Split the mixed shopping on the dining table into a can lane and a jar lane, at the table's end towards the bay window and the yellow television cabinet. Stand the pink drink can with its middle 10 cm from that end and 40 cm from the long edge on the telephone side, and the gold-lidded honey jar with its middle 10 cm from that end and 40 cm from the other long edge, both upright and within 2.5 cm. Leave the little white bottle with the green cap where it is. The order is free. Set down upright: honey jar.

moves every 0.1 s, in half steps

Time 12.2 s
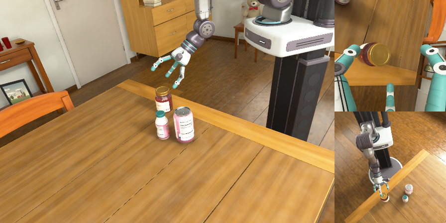C534 R482605462430569481444464574106t500440623i552530623m448530623e528508475

hold
R496516500500500496500
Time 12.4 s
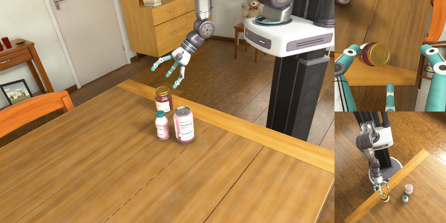C534 R482605462430569481444464574106t500440623i552530623m448530623e528508475

R492532499502500494500
R488542495503498492500
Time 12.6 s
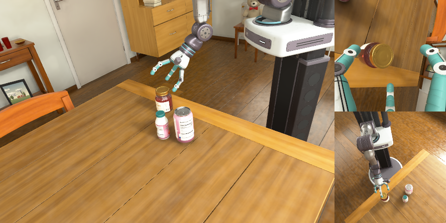C534 R481609462433571481442465574106t500440623i552530623m448530623e527511475

R486546493503498490500
R486548493501500490500
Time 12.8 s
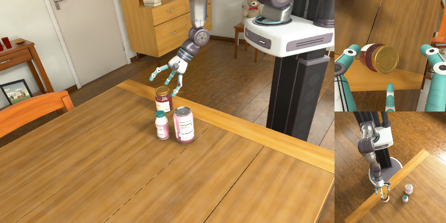C534 R480615461435574482441466573106t500440623i552530623m448530623e525515474

R486546495501500490500
R488544495503500490500
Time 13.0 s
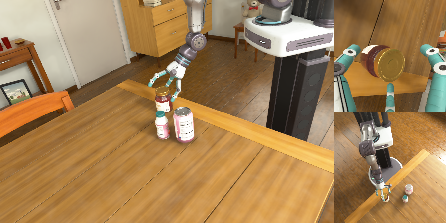C534 R478620460438577483439468573106t500440623i552530623m448530623e524519473

R488542497501498492500t500503500i497498500m503498500
R492536499t500507501i493496501m507496501
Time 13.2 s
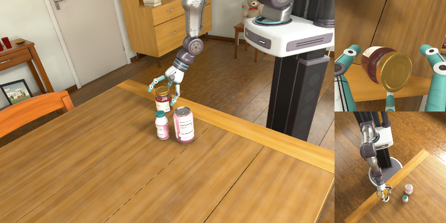C534 R477624459440578483438469572103t500442623i550529623m450529623e522523473

R496526500t500503500i498499500m502499500
R498512500500500500500t500507501i492495501m508495501
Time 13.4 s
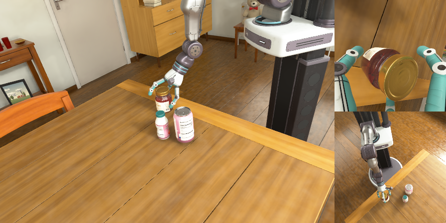C534 R476627459440579483438469572096t500445624i548527624m453527624e522526472

Rt500498500i501500500m499500500
Rt500504500i492496500m507496500
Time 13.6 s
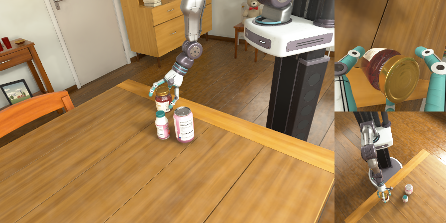C534 R476627459441579483438469572089t500447624i544525624m456525624e521526472

Rt500497499i504502499m496502499
Rt500503499i498499499m502499499
Rt500504499i498499499m502499499
Rt500505500
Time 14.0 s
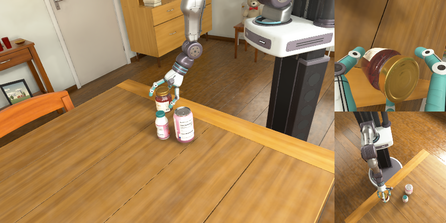C534 R476627459441579483438469572090t500448623i544526623m456526623e521526472

Rt500504500i496498500m504498500
Rt500503500i495497500m505497500
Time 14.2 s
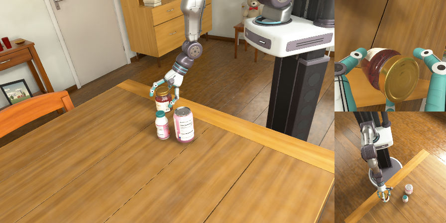C534 R476627459441579483438469572083t500451623i542524623m458524623e521526472

hold
Rt500502500i496497500m504497500
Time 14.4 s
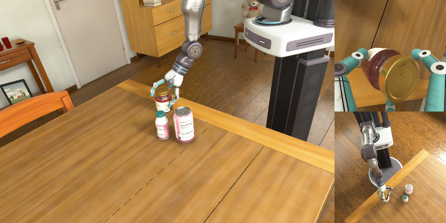C534 R476627459441579483438469572078t500453623i539522623m461523623e521526472

Rt500503500i496497500m500500501
Ri496497500m499500500
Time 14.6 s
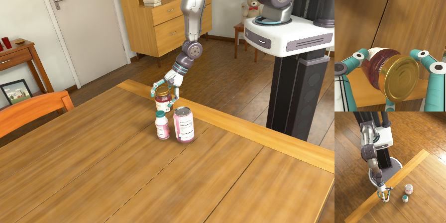C534 R476627459441579483438469572075t500454623i537521623m461522623e521526472

Rt500503500i496497500
Rt500504500i496498500
Rt500505500i496498500
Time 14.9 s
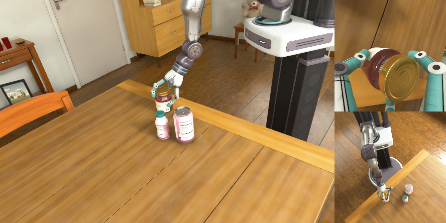C534 R476627459441579483438469572071t500457623i533519623m460523623e521526472

Rt500500501i496498500
Rt500504500i494497499m506496500
Rt500513498i485491496m517490498
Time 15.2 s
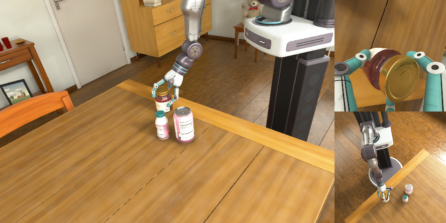C534 R476627459441579483438469572070t500457623i531518623m461523623e521526472

Rt500522495i476486491m527484493
Rt500523495i476486491m528484492
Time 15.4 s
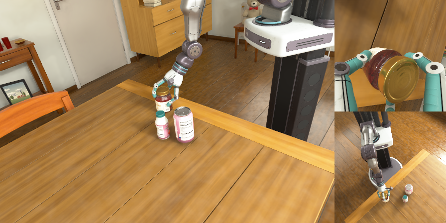C534 R476627459441579483438469572064t500459623i527516621m462522623e521526472

Ri480488493
Rm528483492
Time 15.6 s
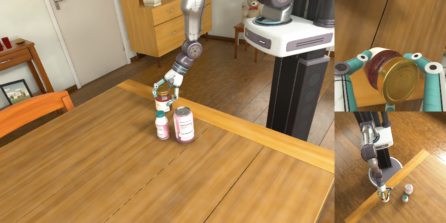C534 R476627459441579483438469572063t500460623i526515621m462522623e521526472

Rm528483492
Rm528483492
R502488504500500498500i481489494m528483492
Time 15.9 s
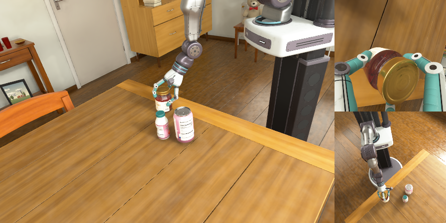C534 R476627459441579483438469572063t500460623i526515621m462522623e521526472

R502476502502500496500m527482492
R500462502502500496500i482490494m528482492
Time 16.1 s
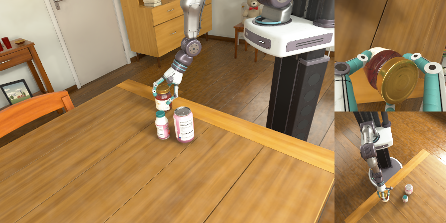C534 R476624459442580484437470572062t500460623i526515621m462522623e522524473

R502458502502500494500m527482492
R502468504t500521495m527481492
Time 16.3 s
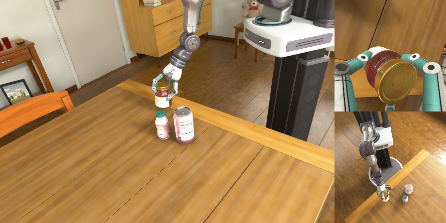C534 R476620459444581484437471572061t500461623i524514621m462522623e524519473

Ri485491495m527481492
Rm527481492
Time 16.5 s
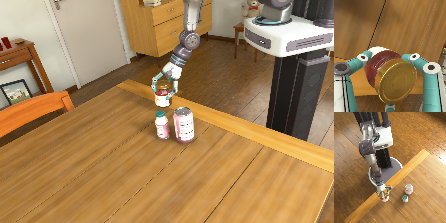C534 R476619459444582484437471572061t500461623i524514622m462522623e524518473

Rm527480492
R504496502m527480491
R522494501500498498500m527480491
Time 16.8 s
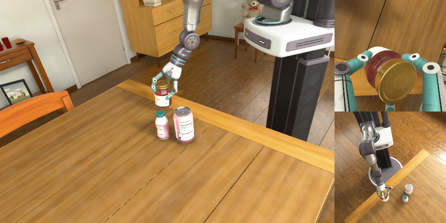C534 R476619459444582484437471572061t500461623i524514622m462522623e524518473

R544494497502496494500m526479491
R565492490501492492500m526479491
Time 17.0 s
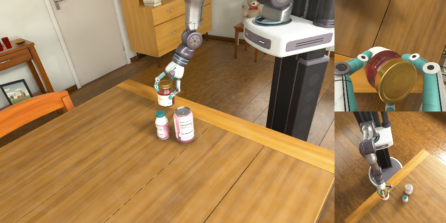C534 R481619459446583484435472571061t500461623i524514622m462522623e525516472

R579492481503488492500m526479491
R586494469504484494500m526478491
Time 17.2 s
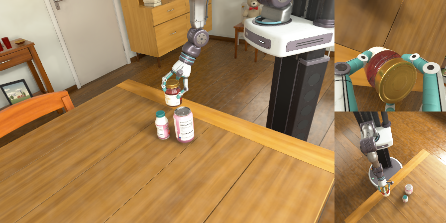C534 R489618456449584482431473568061t500461623i524514622m462522623e527514470

R589496456502480494500m526478491
R587496444502476496500m526478491
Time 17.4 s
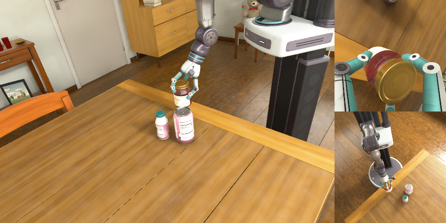C534 R498618452452585480426474562061t500461623i524514622m462522623e529512466

R582498437500472498500i485492495m526478491
R576498429500470500500m526477491
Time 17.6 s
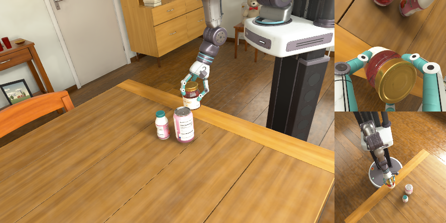C534 R506618445455586475420474554061t500461623i524514622m462522623e532512460

R567498422500468500500i486492495m526477491
R553502415500470498500m526477491
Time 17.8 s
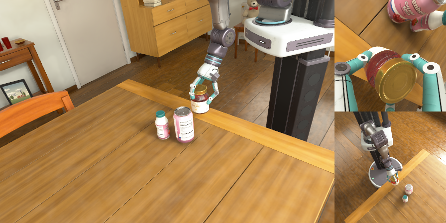C534 R513618437458586470415474545061t500461623i524514622m462522623e536512454

R539508415500474498500t499522494m526477490
R526522438498482500500i487493495m526477490
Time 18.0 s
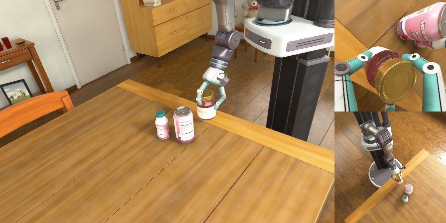C534 R517620428462586467411474536061t500461623i524514622m462522623e540513449

R516534465498490500500m526476490
R509534485i487493496m525477491
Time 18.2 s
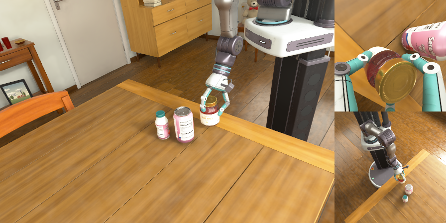C534 R519623424463586465409474533061t500461623i524514622m462522623e540517445

R504524496500498500500i487493496m525477491
R502512502m525476491
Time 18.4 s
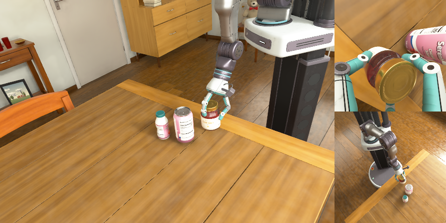C534 R519626423463586464409474532061t500461623i525514622m462522623e540520444

Rt499520495i488493496m523477492
Rt499520495m523477492
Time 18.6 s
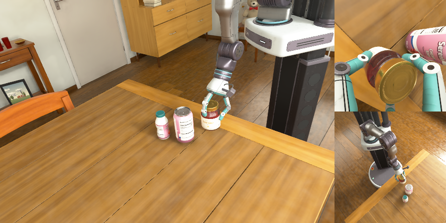C534 R519626423463586464409474532061t500461623i525514622m463522623e540520444

Rt499521495m524477492
R500506502t499516497i491495498m520485496
Rt500506499i497498499m506494499
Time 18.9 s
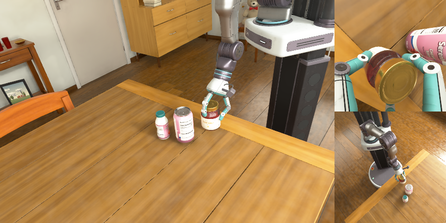C534 R519626423463586464409474532061t500461623i525514622m463522623e540520444

Rt500499500i501500500m499501500
Rt500497500i502501500m497502500
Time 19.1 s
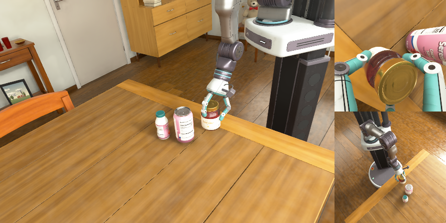C534 R519627423463586464409474532064t500459623i526515622m461522623e540521444

Rt500496500i504502500m496502500
Rt500485500i522513500m487508500
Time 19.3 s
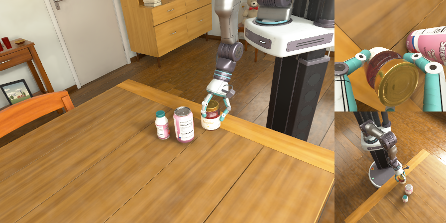C534 R519627423463586464409474532070t500456623i529516622m459524623e540521444

Rm489506500
Rt500493500i515508500m496502500
